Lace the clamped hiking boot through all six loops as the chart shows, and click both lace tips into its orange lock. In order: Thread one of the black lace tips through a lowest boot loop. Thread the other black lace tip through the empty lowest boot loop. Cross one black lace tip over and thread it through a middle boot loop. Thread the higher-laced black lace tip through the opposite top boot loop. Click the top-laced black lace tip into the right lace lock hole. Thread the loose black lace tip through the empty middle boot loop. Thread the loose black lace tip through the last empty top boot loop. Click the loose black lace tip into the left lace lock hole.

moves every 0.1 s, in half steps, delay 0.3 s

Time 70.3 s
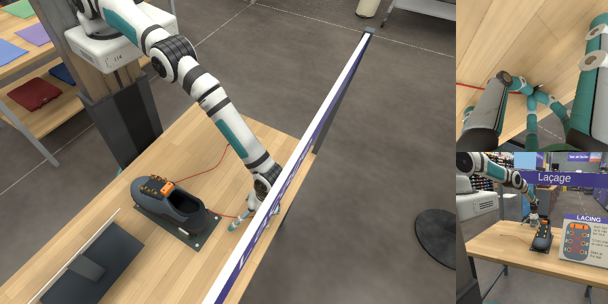C553 R530709341500600500573500431006t500490633i613463629m507509633r493509633l388463630e465595401

Rt500502498m497497497r503498498
Rt500505496i498501502m495495496r504497495l502501502
Ri495502505l505502505
Ri494502505l506502505
Rt500506496i494502505m495495496l506502505
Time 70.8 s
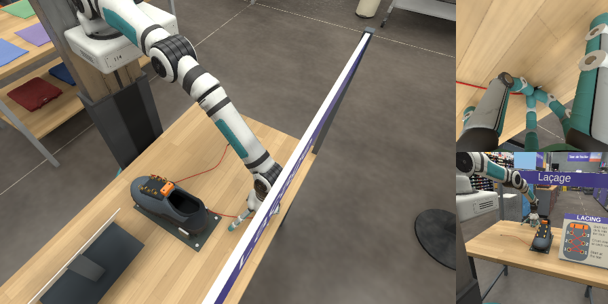C553 R530709341500600500573500431002t500491634i613463629m507507635r494505635l388463630e465595401

hold
Ri494502504l505502504
Ri494502504l505502504
Rt500505496l504501503
Rt500502497i501499500m497498496r502500497l500500499
Rt500497498i507497495m500502497r499504498l498499498
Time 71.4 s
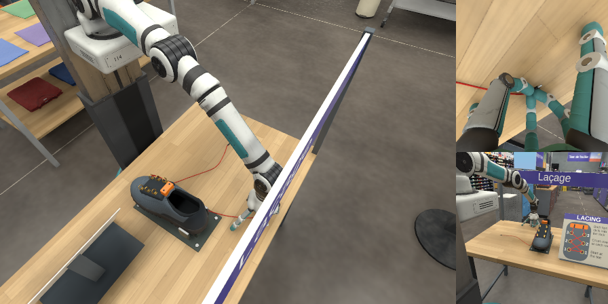C553 R530709341500600500573500431001t500492634i605466636m506507636r494506634l395466636e465595401

Rt500494498i510496492m502505497r498506498l496499497
Rt500493499i507498494m502505498l495498496
Rt500495500i505499496m502504499l492497493
Rt500498500r499502501l494498495
hold
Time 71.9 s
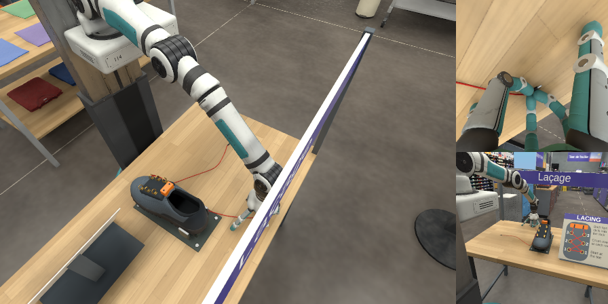C553 R530709341500600500573500431006t500489632i608465634m507508633r493508632l395466635e465595401

Ri502499498
hold
hold
Ri501500499
hold
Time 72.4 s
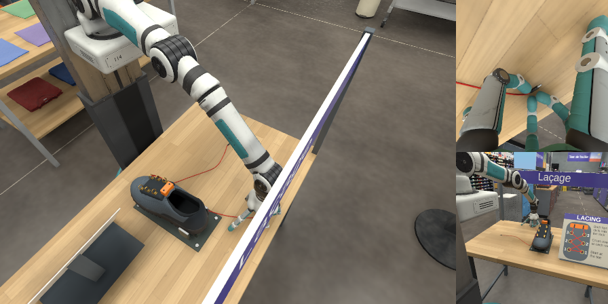C553 R530709341500600500573500431014t500485632i611464631m509512632r492512633l387463629e465595401

hold
hold
hold
hold
hold
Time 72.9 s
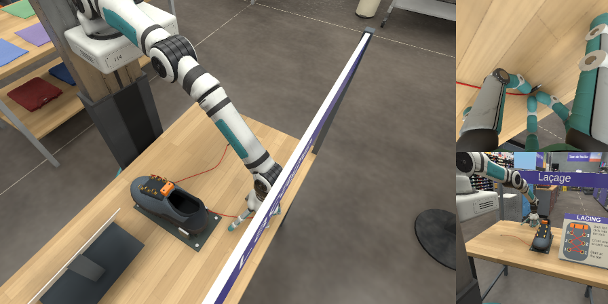C553 R530709341500600500573500431014t500485632i613464629m509512632r491512633l387463629e465595401

hold
R496498501500498500500
R496498499500494500500
R494496499500490500500
R494496499500486500500
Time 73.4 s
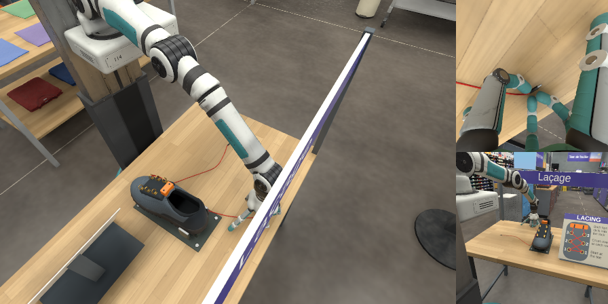C553 R530709341500600500573500431014t500485632i613464629m509512632r491512633l387463629e465595401

R494496499500488500500
R496498499500492500500
hold
R496498501
hold
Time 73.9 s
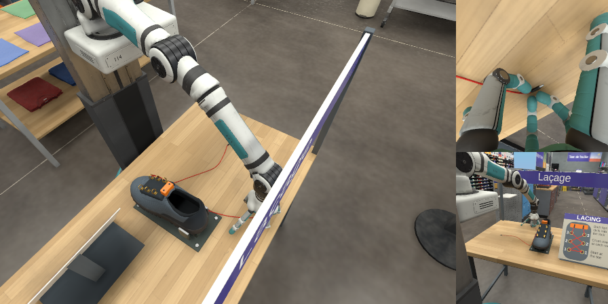C553 R530709341500600500578500438014t500485632i613464629m509512632r491512633l387463629e465595400

hold
hold
hold
hold
hold
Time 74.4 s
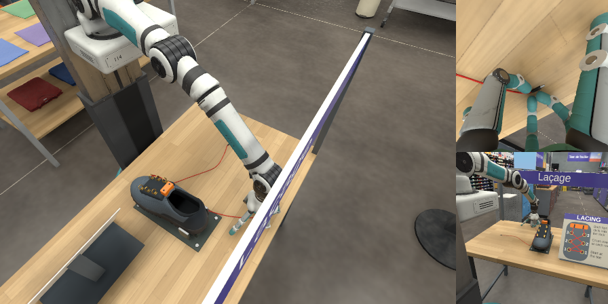C553 R529709340500600500580500440014t500485632i613464629m509512632r491512633l387463629e465595400

hold
hold
hold
hold
Rt500501500m499499500r501498500
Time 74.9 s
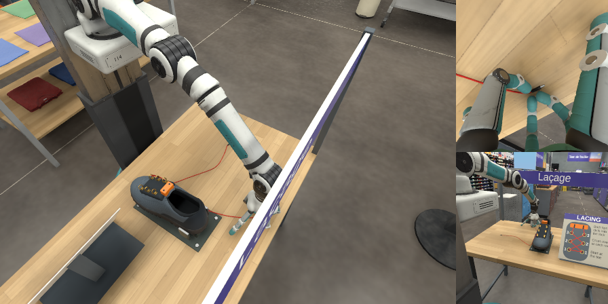C553 R529709340500600500580500439014t500485632i613464629m509512632r491512633l387463629e465595400

Rt500505500m497496500r503496500
hold
Rt500505500m497496500r503496500
Rt500505501m497496500r503496500
Rt500505501m496496500r504495501
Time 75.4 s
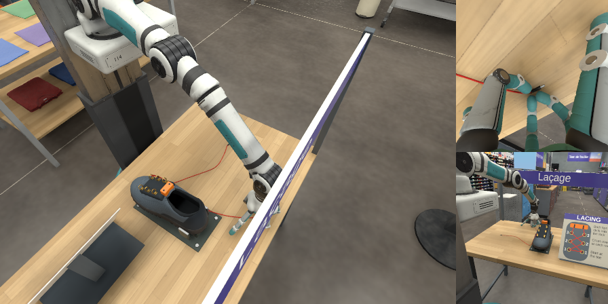C553 R529709340500600500580500439011t500486632i613464629m508511633r492511633l387463629e465595400

Rt500501500m498498499
Rt500502497i498500502m498498497r503498497l501501501
Rt500505496i495501505m496495496r504496496l504502504
Ri494502505r504497496l506502505
Ri494502505m495496497l506502505
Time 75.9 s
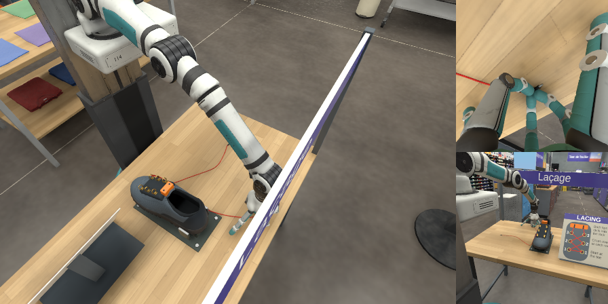C553 R529709340500600500580500439002t500492634i613464629m507508635r494506635l387463629e465595400

Ri495502504l505501504
Ri494502505l506502505
R495492503i494502504l506502504
R493484505l504501503
R487470506
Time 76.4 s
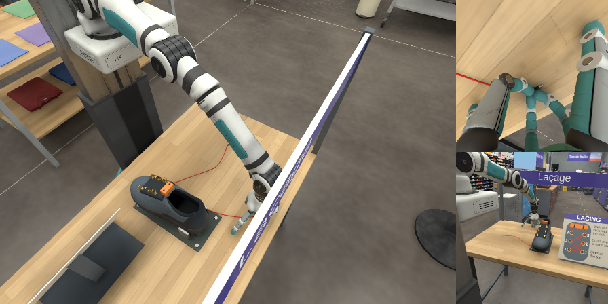C553 R529709340500600500580500439001t500492634i606465635m507507634r494505635l394466635e465595400

R482460509i497501502l502501501
R480454511
R482458511
R487468508l502500501
R491480505
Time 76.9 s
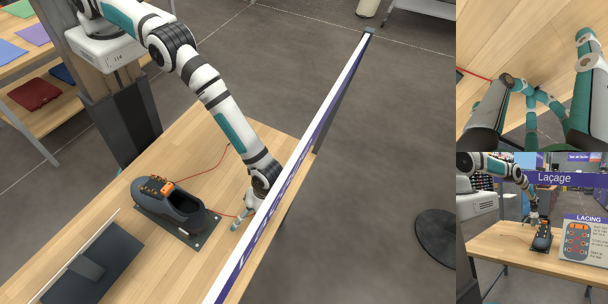C553 R527704342500600500580500440001t500492634i600468639m507507634r494505635l399467639e466583399

R493490503
hold
hold
hold
B498502500
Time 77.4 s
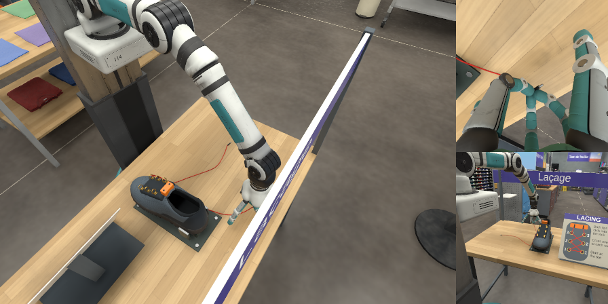C553 R525697343500600500580500439001t500492634i598468641m507507634r494505635l402468640e465572399

B490509500
B480518500
B471526500
B465531500
B462534500
B462534500
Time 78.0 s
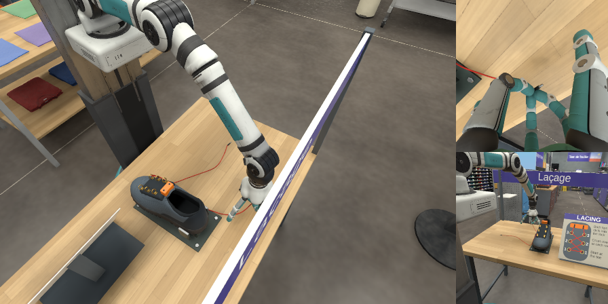C553 R524698346500600501580501439001t500492634i598468641m507507634r494505635l402468640e465572405

B466531500
B472525501
B481517501
B491508500
hold
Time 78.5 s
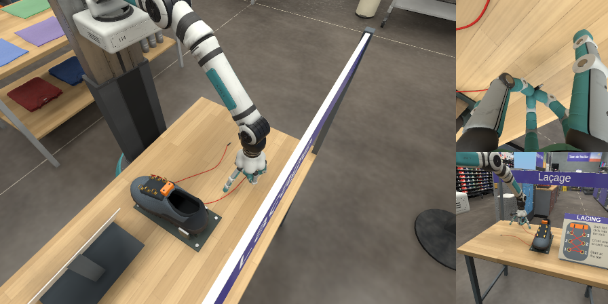C553 R521697375500600500580500439001t500492634i598468641m507507634r494505635l402468640e461572430

hold
hold
hold
R497496504
hold
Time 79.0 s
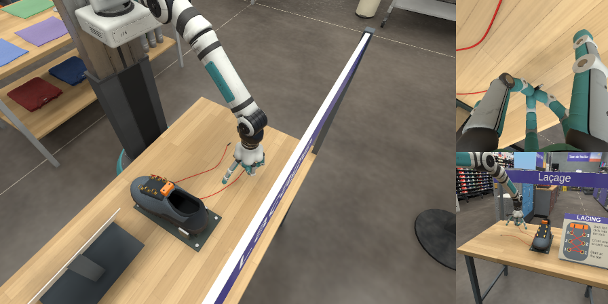C553 R520697381500600500580500440001t500492634i598468641m507507634r494505635l402468640e460573437

R496498499
R492492499
R488482500
R480468501
R470454499
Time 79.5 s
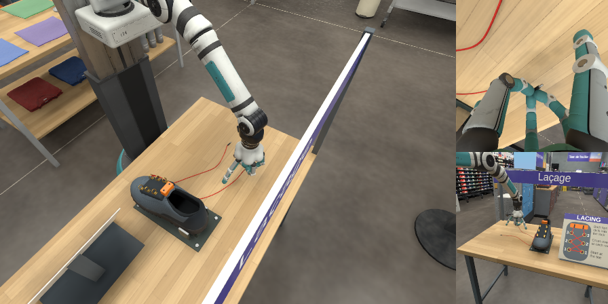C553 R520697382500600500580500440001t500492634i598468641m507507634r494505635l402468640e460573437

R456440499502510498500
R441430501506522499500
R433442502512542498500
R433462500517562495500
R435476500521572495500
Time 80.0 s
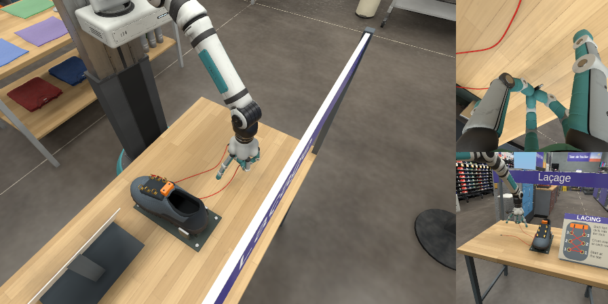C553 R514688381501600501578500437001t500492634i598468641m507507634r494505635l402468640e457560437

R437478500521574495500
R437480502521574495500
R439480503523574495500
R439480503523572495500
R439480503523572497500
